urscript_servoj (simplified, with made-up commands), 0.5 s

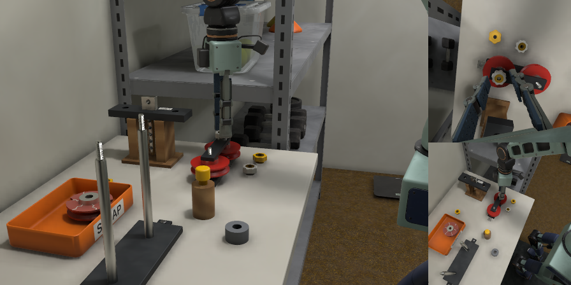R joints -15 25 -20 107 11 50 128, 496 -12 93, 0 0 -100, -66 76 0, 44. Torso joints 336. Base. Camera 22 854 405, 47 -82 -34, -87 -49 -1
servoj([-0.2536, 0.4410, -0.3463, 1.8620, 0.1943, 0.8695, 2.2393])
rq_move(174)
set_torso([0.336])
set_base([0.000, 0.000, 0.0000])

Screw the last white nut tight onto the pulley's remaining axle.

servoj([-0.1453, 0.2817, -0.1548, 2.0456, 0.0621, 0.8155, 1.3490])
